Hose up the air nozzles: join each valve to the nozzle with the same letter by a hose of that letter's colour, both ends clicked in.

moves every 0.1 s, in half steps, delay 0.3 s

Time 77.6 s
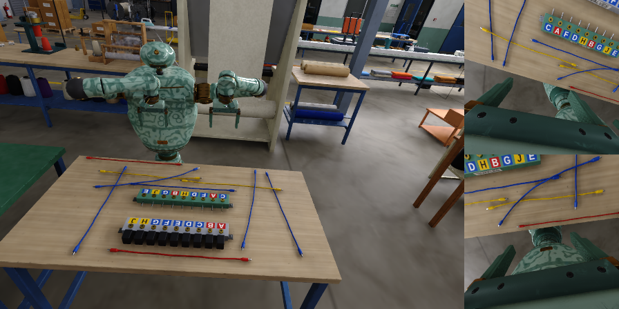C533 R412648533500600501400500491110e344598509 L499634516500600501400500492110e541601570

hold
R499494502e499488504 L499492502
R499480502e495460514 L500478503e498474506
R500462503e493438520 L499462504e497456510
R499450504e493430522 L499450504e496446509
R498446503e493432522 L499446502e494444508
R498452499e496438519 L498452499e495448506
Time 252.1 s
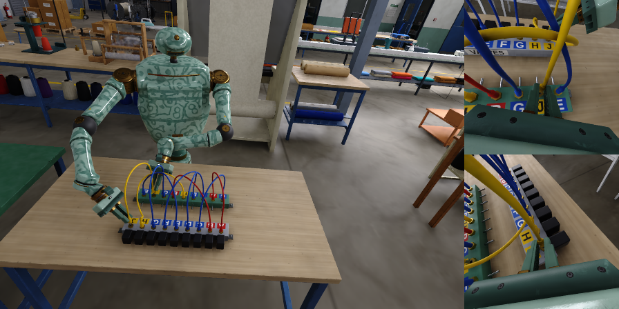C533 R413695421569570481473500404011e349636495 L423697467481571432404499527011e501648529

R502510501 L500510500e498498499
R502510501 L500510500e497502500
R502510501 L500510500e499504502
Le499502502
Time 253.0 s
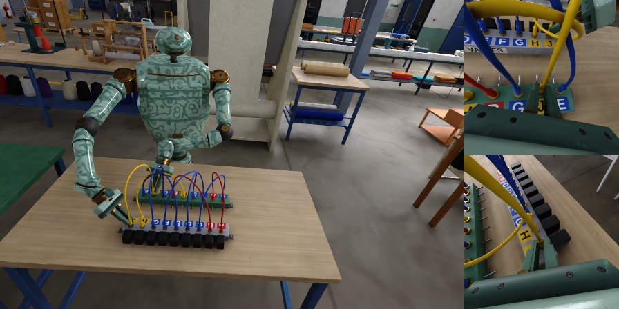C533 R413697421569570480473500404011e350637495 L423699467480570431404499527011e501648530

R500534503 L500534503
R502536501 L500536503
R502532501 L502534501
hold
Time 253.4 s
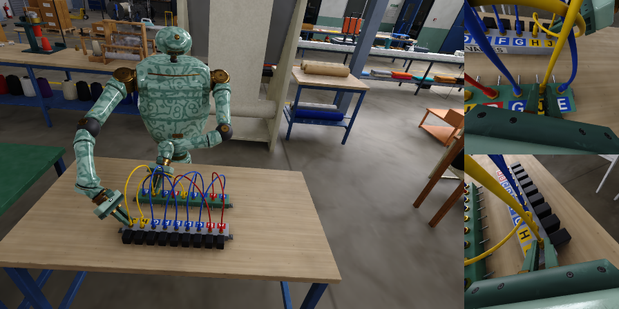C533 R413699421570569479473499404011e352638496 L423700467480568430404500527011e500649531

L500530500
hold
hold
R500518503 L500518500
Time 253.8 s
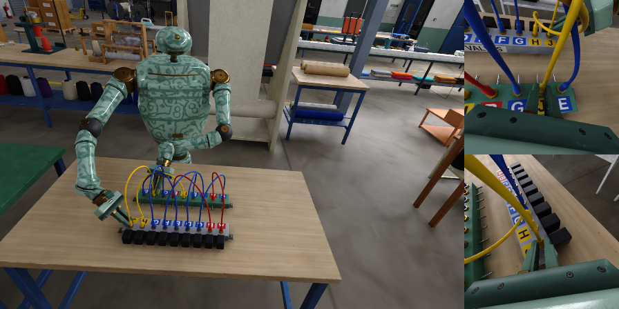C533 R413700421571568479473499404011e352639496 L423701467480568429404500527011e500650531

R500508503 L500506500
R502500501 L500500500
R502496501 L500494500e500490493
R502494501 Le499490494
hold
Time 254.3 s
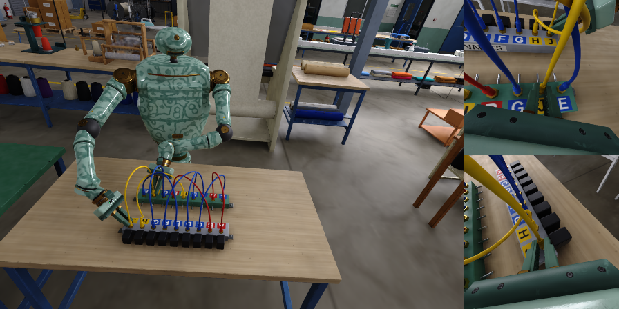C533 R413700421569569481473500404011e351638496 L423701467481570432404499527011e501650530

hold
hold
R500498503500500500500 L500498503500500500500
hold
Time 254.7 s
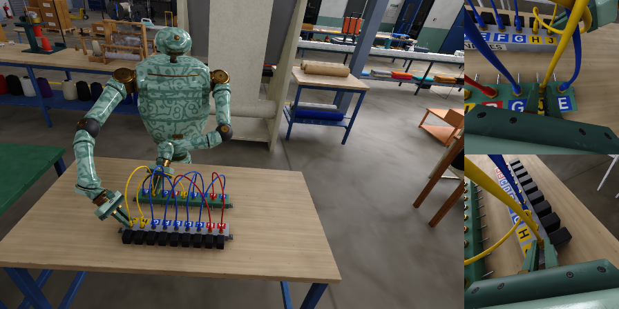C533 R413700421568570481473500404011e351638496 L423701467481571433404499527011e501648530

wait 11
R500498503500500500514 L500498503500500500515
hold
hold
hold
R494494501 L502494504
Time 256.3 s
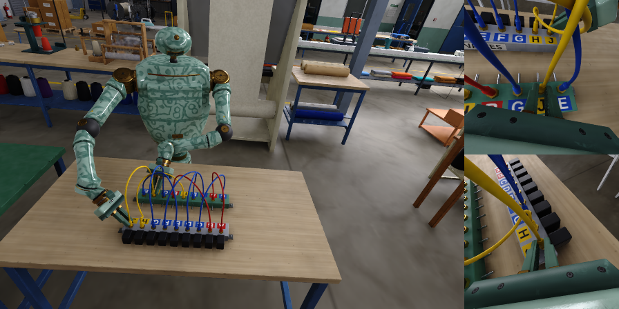C533 R413699421568570481473500404025e351638496 L423701468481571433404499527026e501648530

R485482504 L503482512497498500500
R475468506 L503466522497500500500
R470454507 L506456529500504500500
R463438500 L502438534500510500500e530478493
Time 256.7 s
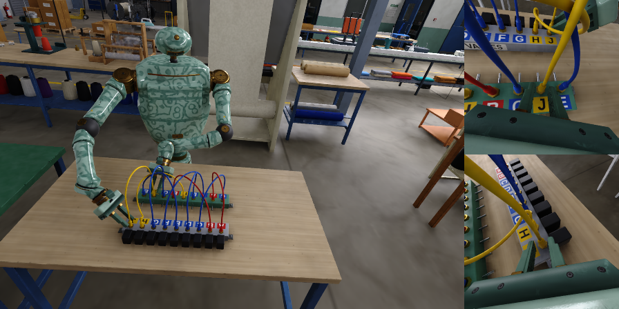C533 R411698421568570481473500404025e349637496 L424699469481571432404499526026e502649530

R455416486 L490416540500518500500e531464486
R452400474 L479398542500526500500e523456480
R457394468 L469392542500528500500e512450474
R467402468 L466400535500526500500e500448473
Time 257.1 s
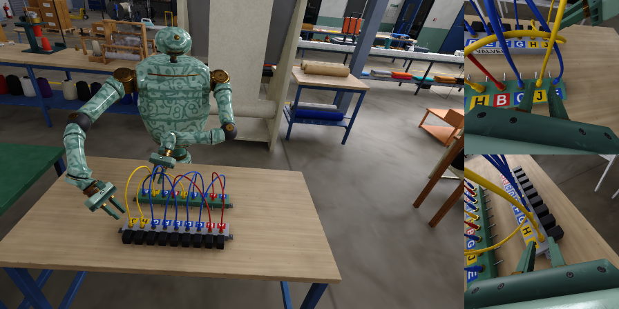C533 R403684421568570481473500404025e339630497 L423686476475570434406499534026e508644529

R478414473 L470416527500522500500e498452476
R488434483 L478436519500518500500
R496456492 L486456512500514500500
R500476497 L492474507500510500500
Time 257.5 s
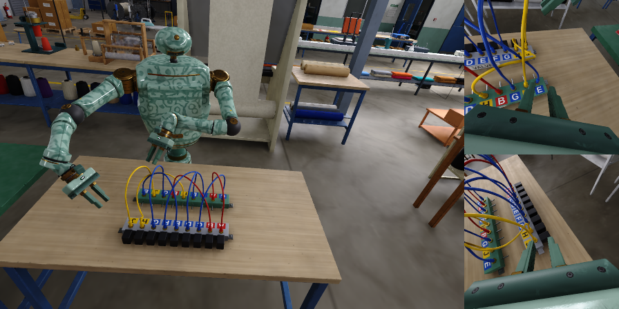C533 R395663414569570481474500404025e338620494 L417665484463570439414499551026e509634524

R500490500 L498488503
hold
hold
hold
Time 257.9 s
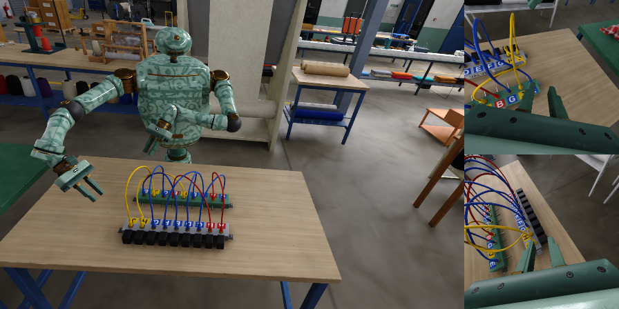C533 R395657413569570481474500404025e339617493 L415658486459570442418499558026e510630522

hold
R500498500
hold
hold
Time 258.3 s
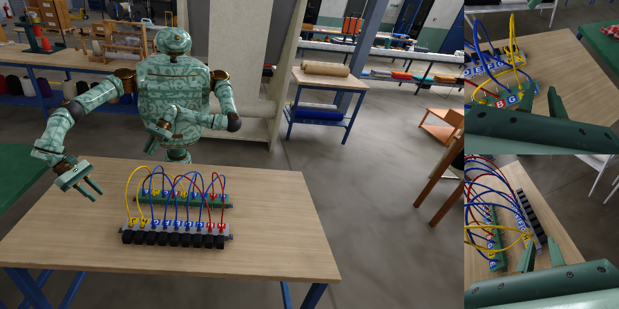C533 R395657413569570481474500404025e339617493 L415658486459570442418499557026e510630522

hold
hold
hold
hold
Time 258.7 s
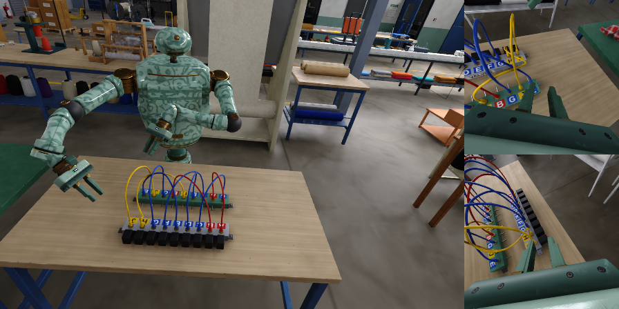C533 R395656413569570481474500404025e339617493 L415658485459570442418499557026e510630522

done
